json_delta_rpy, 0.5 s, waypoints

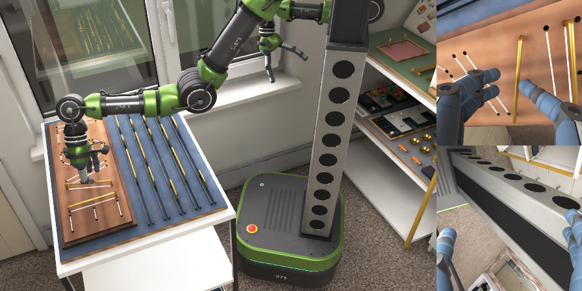R 67 -145 911, -65 27 -71, -76 -20 62, 126, tips 0 -75 146, 12 74 147, -12 74 147. L 585 480 866, 5 -20 -98, -24 95 -21, 22, tips 0 20 145, 12 -19 146, -12 -19 147. Base. Camera -48 1239 1754, 21 -72 -67, -97 -24 -5

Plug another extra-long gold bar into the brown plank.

{"right": {"position": {"x": 0.0, "y": -0.4, "z": -0.3}, "rotation": {"roll": 0.1, "pitch": -0.1, "yaw": 0.0}}, "left": {"position": {"x": -51.2, "y": -120.2, "z": 4.3}, "rotation": {"roll": -3.7, "pitch": -0.7, "yaw": -45.8}, "thumb": {"thumb_x": 0.0, "thumb_y": 0.6, "thumb_z": 0.0}, "index": {"index_x": 0.0, "index_y": 0.0, "index_z": -0.3}, "middle": {"middle_x": 0.0, "middle_y": 0.0, "middle_z": -0.3}}, "base": {"forward": -0.1, "left": -0.1, "turn_left": 0.0}}
